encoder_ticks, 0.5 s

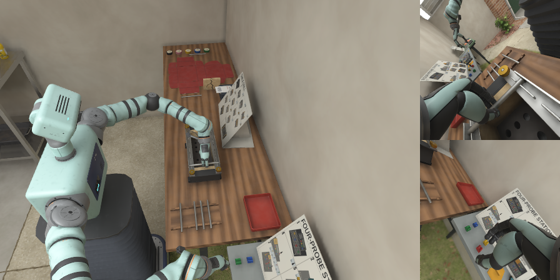R joints 65 90 -74 108 90 -45 37, 488 -353 1050, 0 0 -100, 96 28 0, 33, tips 13 17 105, 20 62 105, 5 62 106. L joints 65 55 -68 80 133 -69 -43, 508 176 986, 1 1 -100, -4 100 1, 6, tips 12 -30 104, 18 -47 105, 3 -49 105. Torso joints 342. Base. Camera 430 -666 2026, 9 69 -72, 99 -13 0
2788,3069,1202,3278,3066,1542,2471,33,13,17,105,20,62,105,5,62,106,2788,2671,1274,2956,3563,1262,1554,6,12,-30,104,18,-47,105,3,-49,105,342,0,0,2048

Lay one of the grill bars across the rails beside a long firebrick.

2788,3068,1202,3277,3067,1541,2470,32,13,17,104,20,62,105,5,61,105,2787,2670,1274,2955,3562,1263,1553,10,12,-26,105,18,-50,105,3,-51,105,342,0,0,2048
